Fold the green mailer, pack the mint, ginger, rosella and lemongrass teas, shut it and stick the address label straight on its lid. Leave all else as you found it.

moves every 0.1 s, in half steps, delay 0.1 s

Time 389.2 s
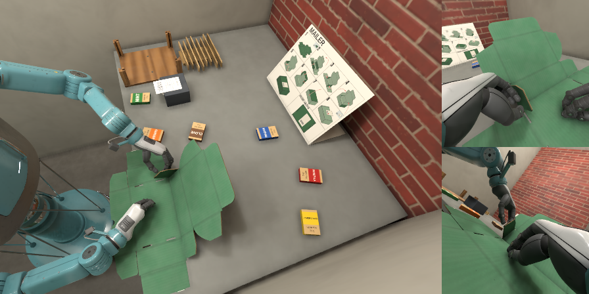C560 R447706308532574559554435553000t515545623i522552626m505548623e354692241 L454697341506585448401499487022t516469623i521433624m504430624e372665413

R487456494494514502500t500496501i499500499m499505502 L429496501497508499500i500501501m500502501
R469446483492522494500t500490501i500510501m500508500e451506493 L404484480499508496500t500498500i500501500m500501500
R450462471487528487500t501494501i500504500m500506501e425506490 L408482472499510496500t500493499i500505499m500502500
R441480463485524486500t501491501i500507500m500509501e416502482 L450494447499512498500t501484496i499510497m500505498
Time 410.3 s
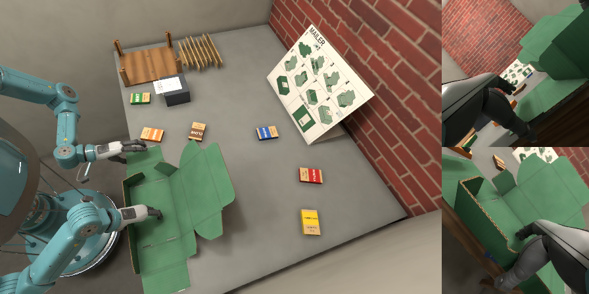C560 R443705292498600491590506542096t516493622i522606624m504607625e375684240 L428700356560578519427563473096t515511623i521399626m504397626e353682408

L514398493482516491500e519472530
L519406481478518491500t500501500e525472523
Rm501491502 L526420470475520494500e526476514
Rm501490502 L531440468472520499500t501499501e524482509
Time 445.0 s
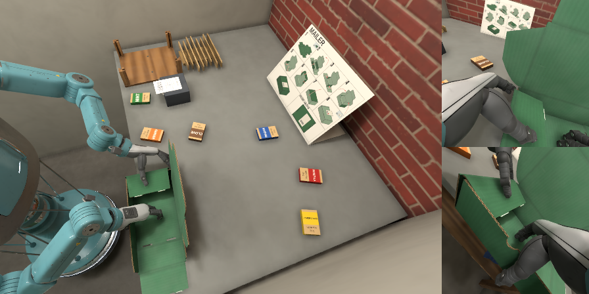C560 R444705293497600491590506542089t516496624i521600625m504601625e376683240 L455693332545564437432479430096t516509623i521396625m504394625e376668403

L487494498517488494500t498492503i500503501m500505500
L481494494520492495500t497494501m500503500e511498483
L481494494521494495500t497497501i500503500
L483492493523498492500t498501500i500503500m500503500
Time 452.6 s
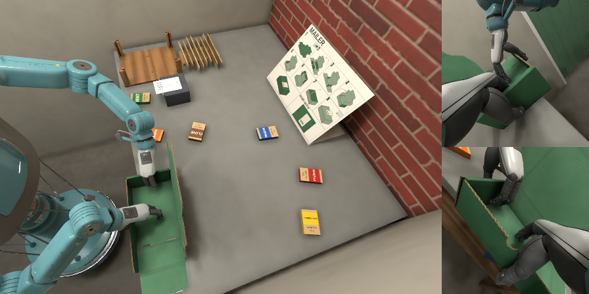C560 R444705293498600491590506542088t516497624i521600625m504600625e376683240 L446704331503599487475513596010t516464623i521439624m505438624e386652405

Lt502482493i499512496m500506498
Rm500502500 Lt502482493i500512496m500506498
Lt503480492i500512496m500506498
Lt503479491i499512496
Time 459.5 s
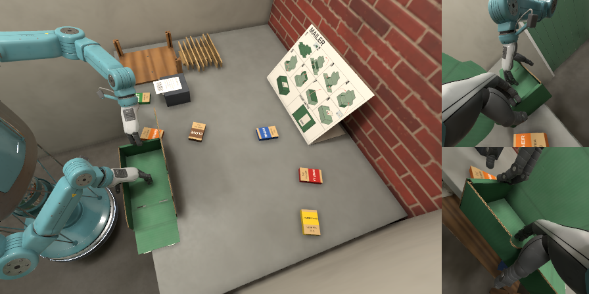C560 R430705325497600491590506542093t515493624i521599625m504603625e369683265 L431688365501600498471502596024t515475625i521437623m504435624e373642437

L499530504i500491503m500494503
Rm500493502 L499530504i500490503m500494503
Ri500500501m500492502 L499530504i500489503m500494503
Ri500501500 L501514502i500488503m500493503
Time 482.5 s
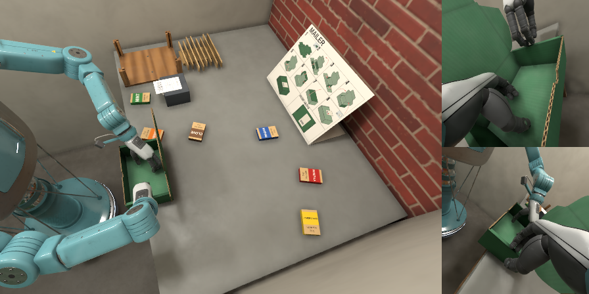C560 R451688304500600503472497596025t515527624i521565625m504569625e396653260 L439705345496599483408503539056t515489624i521418625m504417625e377653422

Ri500514502m499504501
hold
Ri500515502m499503501
R501532497t500498500i500517502m499504501
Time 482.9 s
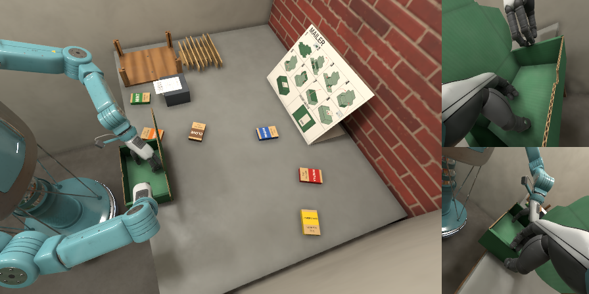C560 R450688304500600503472497596026t515527624i521565625m504570625e396653260 L439705345496599484408503539056t515488625i521418625m504417626e377653422

R502506493494504502500t500497500i500519502m500505501 Lm500501501
R504476486495510504500i501519502 Lt500501499
R504466482499522504500t501495500i501510500m500506501 Lm500501501
R503472478504532507500i500495499m500502500 Lt500498500i500501500m500501501
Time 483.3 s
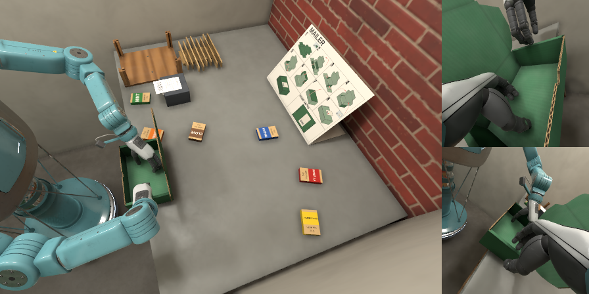C560 R451684301498600501479498598041t515523624i521584627m504575626e396653258 L439705345496599483408503539057t516490624i521418625m504418625e378653423

R501488478506536511500t500494500m500502499 Lt500495500i500503500m500502500
R504492480506538511500t500493500i500497499m500503499 Lt500496500i500502500m500502500
R504492482506538511500 Lt500497500m500501500
R505492484508538510500 Lt500498500i500499500
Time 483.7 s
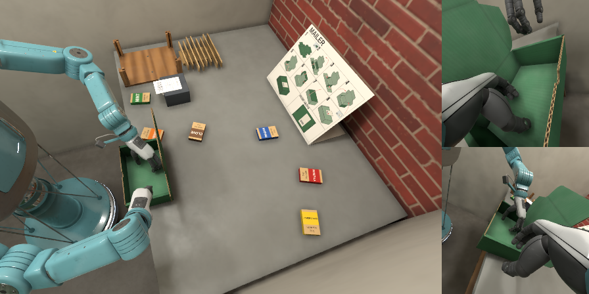C560 R451681297492599507506493600048t515516624i521579625m504579625e392656252 L439705345495599484408502539055t516489624i521420625m504417624e378652422

R506492485508538510500
R508492487506538511500 Lt500499500
R511490488506538511500 Li500499500
R513490487506538511500
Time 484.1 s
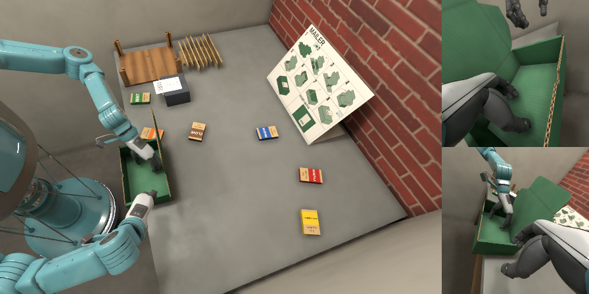C560 R452679295488598515534490593049t515515624i521579625m504579625e389659248 L439705345495599484408501539056t516489624i521419625m504417624e378652422

R516492490510538509500 Lt499500500
R517494494513536508500
R520494495516536509500
R521494495516536509500 Lt500499500
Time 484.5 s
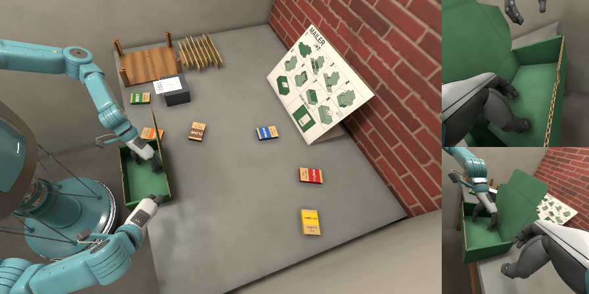C560 R455676293486595527559486580049t515515624i521579625m504579625e386662247 L439705345495599484408501539056t516489624i521419625m504417624e378652422

R523494494515536507500
R525494492515534507500
R526494489515536507500
R528494488515536507500
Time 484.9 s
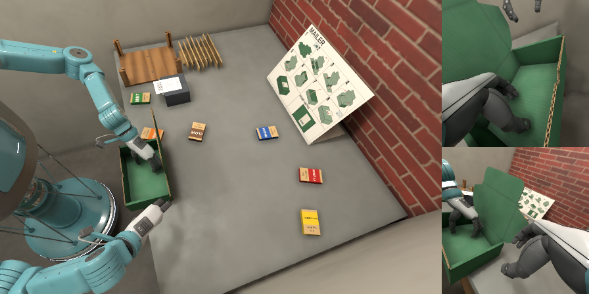C560 R460674292490591541578482560049t515515624i521579625m504579625e383665246 L439706345495599484408501539056t516489624i521419625m504417624e378652422

R539494495516534505500
R553494501518534504500
R570494514520532502500
R581496527521528499500
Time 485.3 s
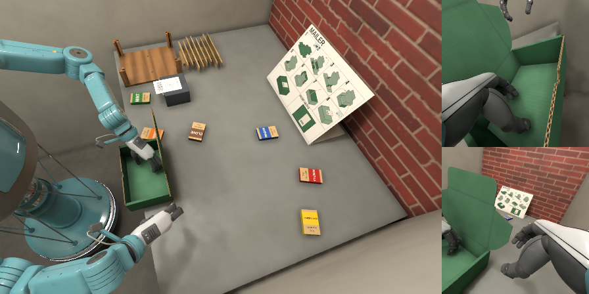C560 R470672293499584554590478537049t515515624i521579625m504579625e385665250 L439706345495599484408501539056t516489624i521419625m504417624e378652422

R577500539523518499500
R562504546526508502500
R534508550528496507500
R505510547530488513500
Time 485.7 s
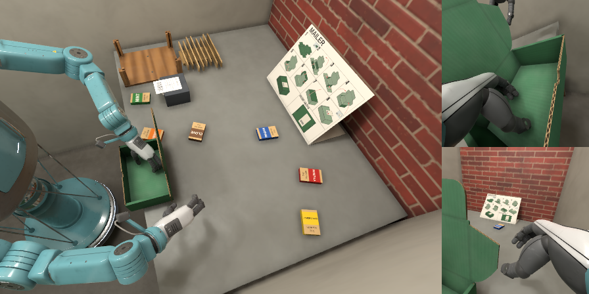C560 R483672302501573569593475526049t515515624i521579625m504579625e391661259 L439706345495599484408501539056t516489624i521419625m504417624e378652422

R467510528518486517500
R436508509502488518500t500502500i500498500m500498500
R420508515494488519500t501503500m501499500
R425506528495488516500t501508500i500495500m501497500
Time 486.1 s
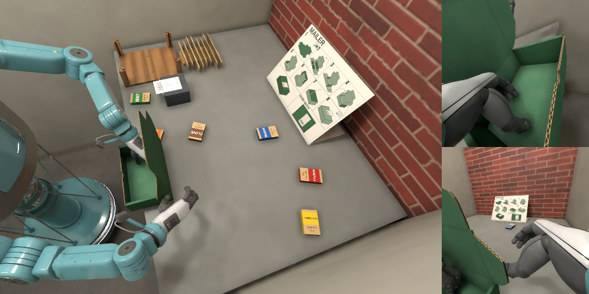C560 R471673307485568572593485533045t514518624i521578625m504578625e388665259 L439706345495599484408501539056t515490624i521419625m504417624e378652422

R452504527498492511500t502512499i500491499m500495499
R480504515t503495501i500499500m500498500
Rt504490501
R501502504t504486502
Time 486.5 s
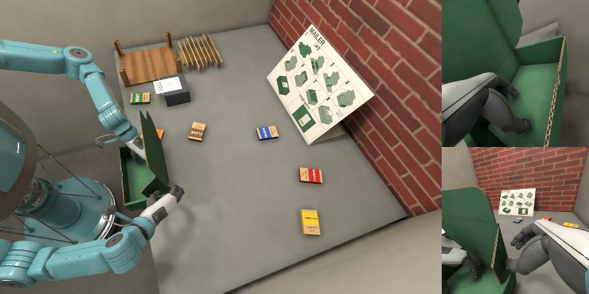C560 R464674310480568571593490536036t513524623i521574625m504575625e385668258 L439706345494599484408501539057t515490624i521419625m505418624e378652422

R501500504500500500500t505488501m500501500
Rt504490501
R503502501t504493500 Lt500499501i500499500
hold
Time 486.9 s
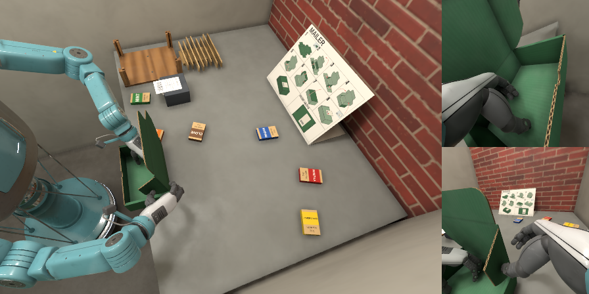C560 R464674310480568571593490537047t515514624i521576625m504576625e385668258 L439706345494599484408501539057t515490624i521419625m505418624e378652422

Rt503497500
R497502510t500504500i500498500m500497500 Lt500497500i500501500
R486502528t500505500 Lt500495500i500503500m500502501
R482504540t499506500i500497500m500497500 Lt500494500
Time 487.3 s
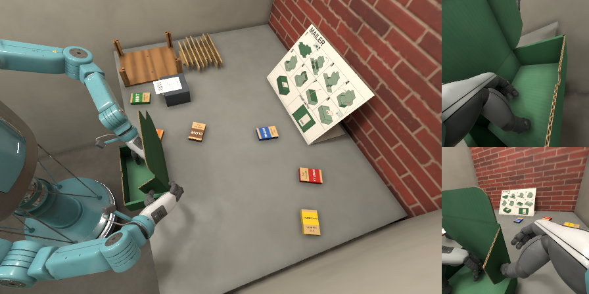C560 R463674312480568571593490537043t515516624i521574625m504574625e384669259 L439705345494599484408501539056t515490624i521419625m505417624e378652422

R490504537t500505500m500498500
R500502530t501504500i500496500m500496500 Lt500496500
R502504525t501504500 Lt500497500i500499500m499502501
R503504522t501499500i500495500m500495500 Lt500498500m499501501
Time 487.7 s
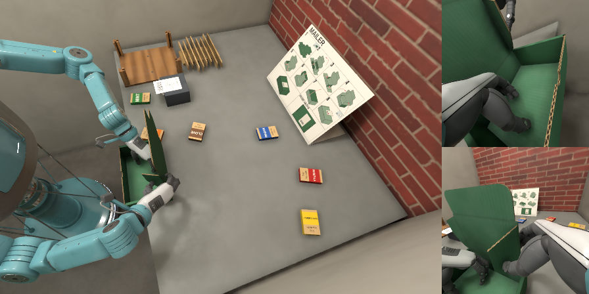C560 R461674319480568571592490537035t514521624i521571625m504570625e384671262 L439705345494599484408501539055t515489625i521421625m505417624e378652422

R504504518t501504500i500497500m500499500 Li500498500
R503502514t502506499i500498499 Lt500499500
R503502514t502508499i500497499m500499499
R504502511
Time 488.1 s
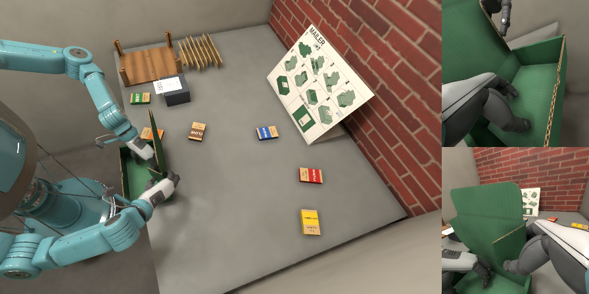C560 R461674321480568571593490536029t514524624i521567625m504569625e384671263 L439705345494599484408501540056t515490624i521419625m504417624e378652422

R503502509499504503500
R504502507498506505500t501504500i500497500m500498500 Lt500498500
R507502508498508505500t501505499
R511502509499506504500t501506499i500496499m500498500
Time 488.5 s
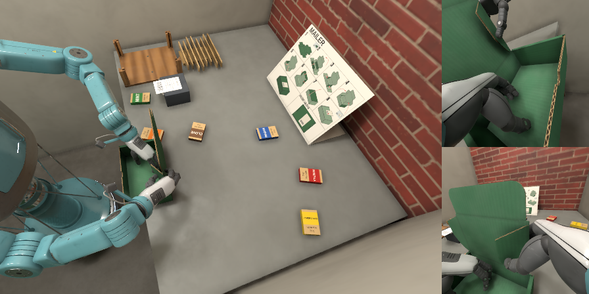C560 R462674323480568571594492533023t514528623i521564625m504566624e384671264 L439705345494599484408501540056t515490624i521419625m504417624e378652422

R517502511499506504500t501508499i500495499m500497500e508490499
R516502509499506504500t501508499m500497500e509488497
R513502506t502508498i499496499m500497499e506492498
Rt502508498i499495499m500496499
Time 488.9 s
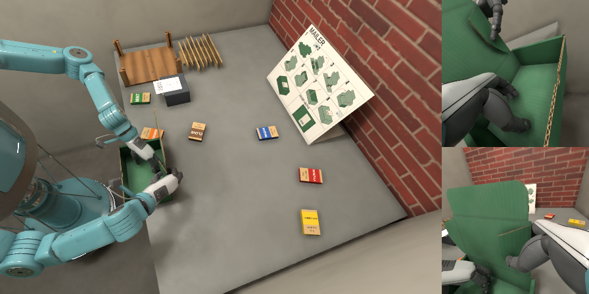C560 R464674325481568571595495530013t515533623i521560624m504563624e386669264 L439705345494599484408501540056t515490624i521419625m504417624e378652422

hold
Rt501505499
R503502501t500505499i500496499m500498500 Lt500499500
R504502499t500503500i500498500
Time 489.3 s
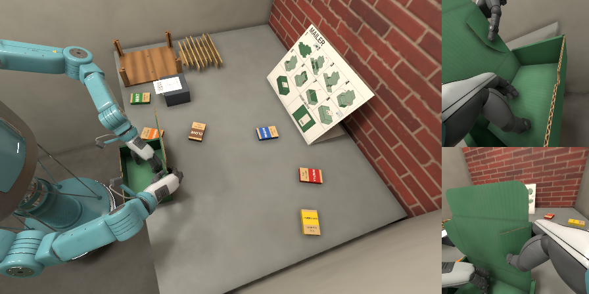C560 R465674325481568571595495530007t515536622i520557623m504560623e386669264 L439705345494599484408501540056t515490624i521419625m504417624e378652422

R503502490t500501500m500500501
R505502484i500499500
R506504479t500500499i500500499m500501500
R507502472t500501499m500500499
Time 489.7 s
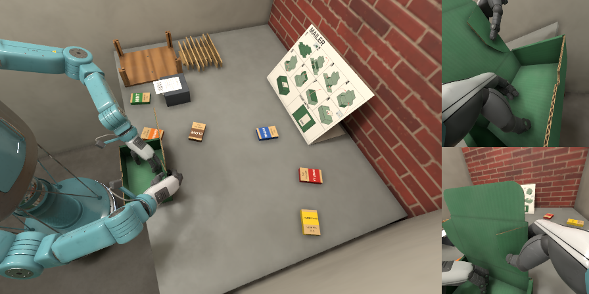C560 R465674322481568571595495530009t515535623i520558624m504560624e386668263 L439705345495599484408501540056t515490624i521419625m504417624e378652422

R511502458t500501499m500501499
R513502440i500499500
R516504423t500501500i500499500 Li500499500
R514502430t500494501i500506501m500507501
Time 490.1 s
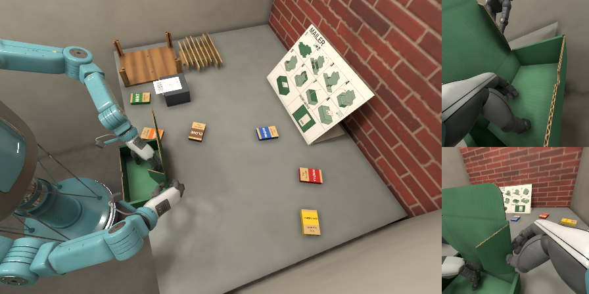C560 R467674310481568571595495530009t516535622i520558624m504561623e386666258 L439705345495599484408501540056t515490624i521419625m504417624e378652422

R510502461t500491501i500509501m500508501
R503502490t500491501i500509501m500508501
Rt500493501i500506501m500504501 Lt500498500i500501500
Ri501504501m500502501
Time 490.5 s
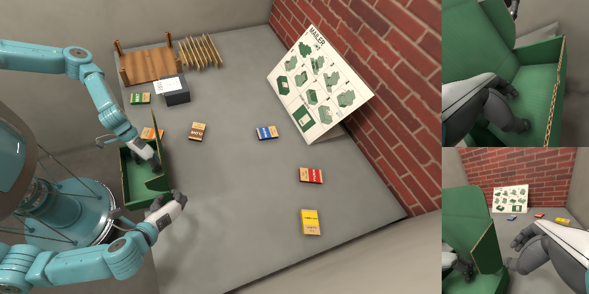C560 R468674305481568571595495530028t515526623i520568625m504569624e387665255 L439705345495599484408501540057t515490624i521418625m504417624e378652422

hold
hold
R468502481495492491500t500497500i500502500m500502500 L496480508501502504500
R432504462488484483500i500503500m500503500 L499434509i500499500
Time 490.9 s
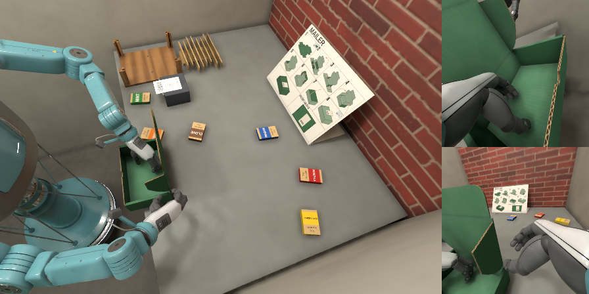C560 R466675304481569570595493532032t515523624i521570626m504570625e385667254 L439705346493599485408500540055t515489624i521419625m504417625e378652423

R409506455485480480500t500494501i500505500m500505500 L503394503498502501500t500500501
R402506462485482480500t500497501i500503500m500503500 L497392503498500501500t500497500i500502500m500502500
R394510475482488483500t500495500i500504500m500504500 L484420529491490499500m500501500e491466541
R394512494479492482500 L469448553484478497500t501491499i500506500m500502500
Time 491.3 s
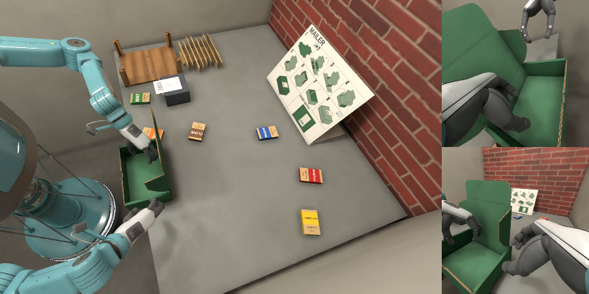C560 R446676296485580559589485543042t515518625i521575626m504575625e370675242 L438685348494598482408501538052t515486624i521420625m504419625e379643428

R419510530477490482500t500498500 L461466572480472496500t500499500i500501500m500500501
R455508560475484483500 L463474578479472494500i500499500m500501500
R475510576474482486500 L472484586479472494500
R480508577474482486500 L477488593480470496500
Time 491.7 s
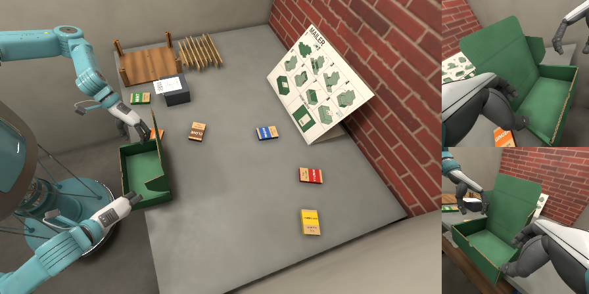C560 R435679305491590542582482554046t515516625i521577626m504577625e366678241 L431678363503594467402510518049t515485624i521421625m504420625e365644445

R489510573475480488500 L476488597480470496500t500501500
R504514568473480490500 L484488594481472494500e417484560
R512518566472480493500 L523488574483472489500e450490534
R520520563473478495500 L564486552485472486500
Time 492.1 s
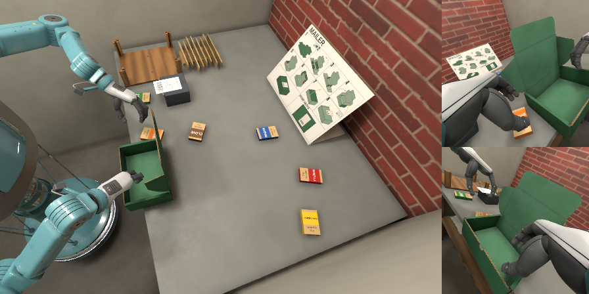C560 R434682319494597523572489568046t515516625i521577626m504577625e375675250 L430675382517588456401516495050t515485624i521421625m504420625e350643457

R540528560474478498500 L586484542487474486500
R555540555477480500500 L591482538488474483500
R539558533485488499500 L595488524488478483500
R517576511 L592498509487484487500
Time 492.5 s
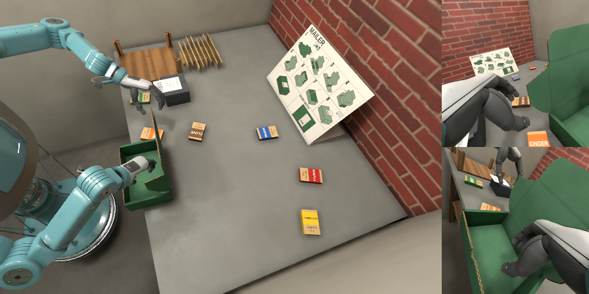C560 R443690329493600505562500579046t515516625i521577626m504577625e385669261 L450672389534581452406525475050t515486624i521421625m504420625e354647453

R504580499 L561500498493492492500
R499572498 L525502493496498495500
R498558501 L511504482486504496500
R498548501 L510508467474510498500e506508492
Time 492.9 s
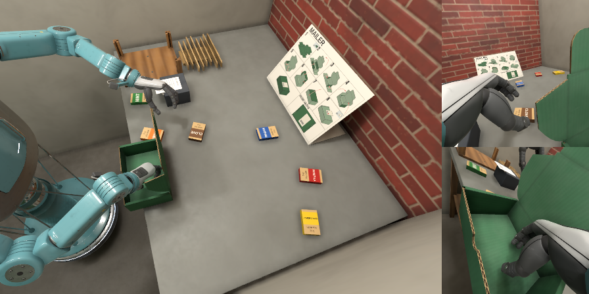C560 R443705329493600505562500579046t515516625i521577626m504577625e380674261 L458672388538576447408526471050t515486624i521421625m504420625e358650448

R500530500 L498508458473514501500
Rm500502501 L479508458477514506500
L462508456485514512500
L449506450493512515500t501497500i500503500m500502500
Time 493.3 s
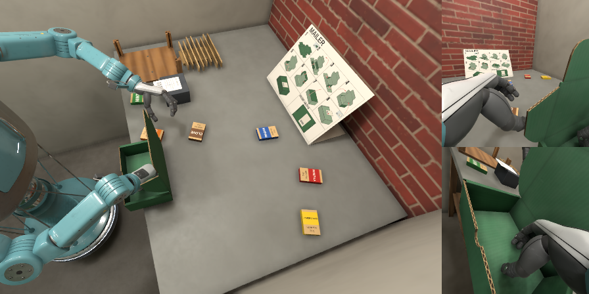C560 R444706329494600505562500578046t515515624i521577626m504575624e380674262 L454673378530567432405519477049t514485624i521421625m504420625e358650448

Rm499503502 L458506440497510516500i500502500m500501500
Rt500502500m499504502 L475506434498506511500t502492499i500506499m500503500
L493504437498504507500t503485497i500512498m500506499
Rm500505502 L503502446t504484497i500512498m500507499
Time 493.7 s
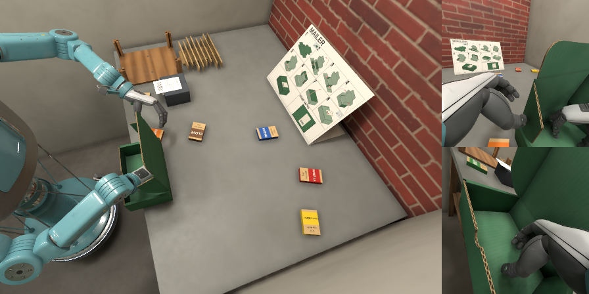C560 R443706330494600505562499579046t515515624i521577626m504575624e380674262 L447674366521568430402510482033t513474623i521428624m504424625e360652445

Rm500505502 L510502461t504485497i500512498m500508499
Rt501503500m500506502 L516502471t503494499i500506499e520502478
L516500478t502497500m500504500
L514500480t502496500i500506499m500504500
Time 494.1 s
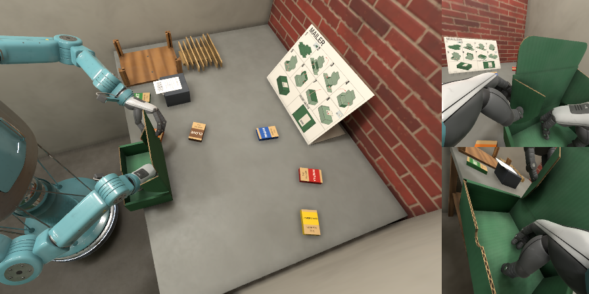C560 R444706329494600505562499578046t515516624i521577626m504576624e380674262 L449674361520568430402510482015t514464621i521436623m504432624e364653441

Rm499507503 L511502483t502494499i500506499m500504500
L511502488t502492498i500507499m500504499
Rt501503500 L511502488t502491497i500508498m500504499
Rm499508503 L509502489t502491497i499508498m500504499
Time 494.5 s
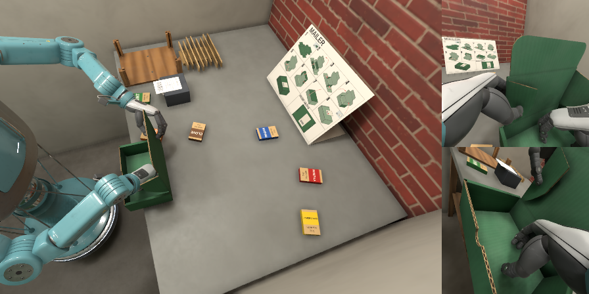C560 R443706329495600506562499578046t515516624i521577626m504576625e380674262 L450674358520568430402510482006t515459620i521440623m504436623e366654439

L508502491499496503500t502491498i499508498m500504500
L508504493499494503500t502491497i499509498m500503500
Rt501504500m500509503 L513504494499494504500t502489496i500510497m500503499
L514504493499494504500t503487495i500512496m500504499
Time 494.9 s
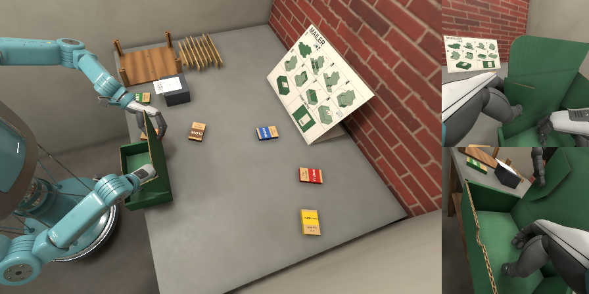C560 R444706329495600506562499578045t515516624i521577626m504576625e380674261 L451674358521568430403508478003t514458621i520441624m504440623e366654437

L518504492499494504500t503486495i500513496
L520504495499496504500t503485494i500514495m501505499
Rt501500500 L518504496t503484493i499515495m501506498
L513504495501498502500t503482493
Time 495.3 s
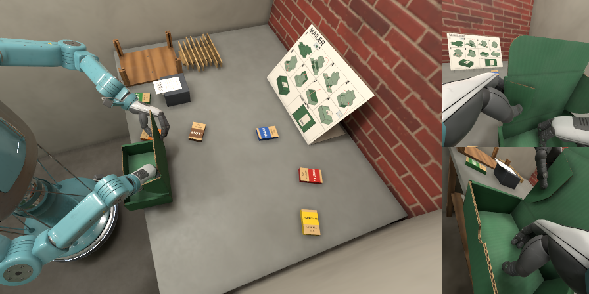C560 R444705329496600506562498578044t515519624i521577626m503580626e380674261 L454674357522568430403505475002t514458621i521441624m505441624e368654435

Rm501504502 Li499516494m500506498
Rt501499501 Lt503485494i500514495m500505498
Rt501498501m501503502 L504506494t502490496i500511496m500504499
Rm501502502 Lt501494498i500507498m500502499
Rm501501502 L503506501t500498499i500502499m500501499
Rt501497500 L499506509t500500499i500499500m500499500
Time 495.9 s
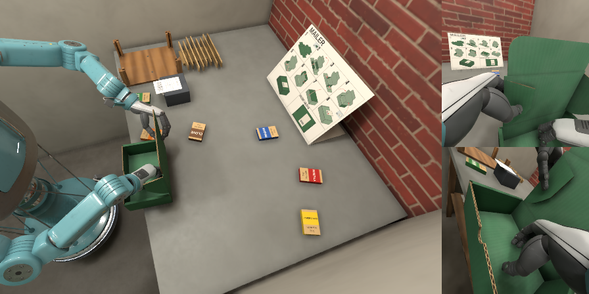C560 R444705329496600506562498578045t515518625i521577626m504580626e380674261 L455673357522568430404505474003t514458622i521441625m504441624e369654435

Rm500500501 L495506516t500501500i500499500m500499500
Rt501496500 L493506523
Rm500499501 L489502536i500499500m500499500
Rt501496500m500499501 L483502550t500501500i499498500m500498500
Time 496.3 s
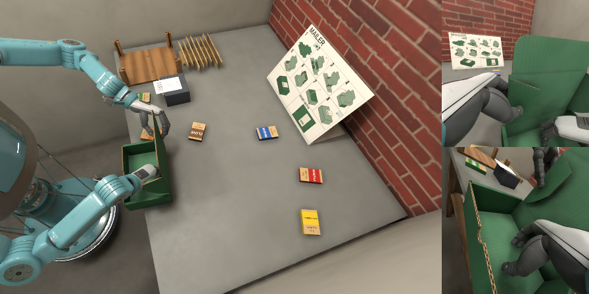C560 R444705330496600507562497578046t515518624i521577626m504580626e380674261 L453674361522568430403505474008t514461622i521438625m504438625e366654439

Rm500498501 L477502567t500512501i499491500m500490500e459480552
Rt501496500 L472500573t501515502i500489500e454474556
Rm500498501 L481500549i501493500m500494501
Rt501496501m500497501 L493502517i501499500
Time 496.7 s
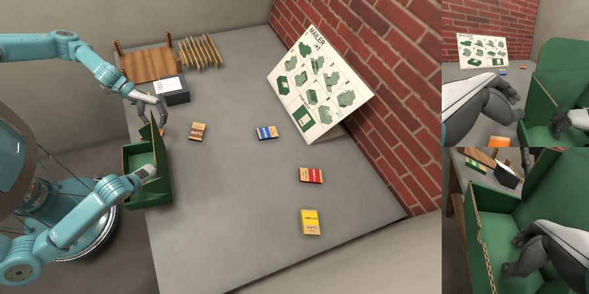C560 R444705330496600507562497578046t515517624i521577626m504579626e380675262 L448674374522568430404505474028t514472623i520429625m504429625e357650448

hold
hold
Rm500496501 Lt501501500
hold
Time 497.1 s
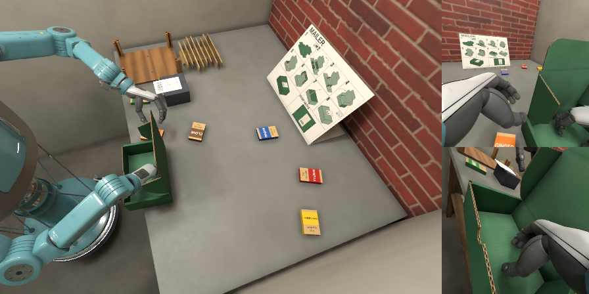C560 R444705330496600507562498578046t515517624i521577626m504579626e380674262 L448674375522568430403505474032t515476624i521430625m504429625e357650449

R494516496499506503500t501493500i500503500m500499500 L498498507506502500500t500504500i500497500m500498500
R494500496505520496500 L492492520518506502500
R499486496509530490500t501496500i500499500m500496500 L487488530527510504500t500505501i500495500m500495500
R502474499512532485500i500498500m500498500 L484486533530512502500
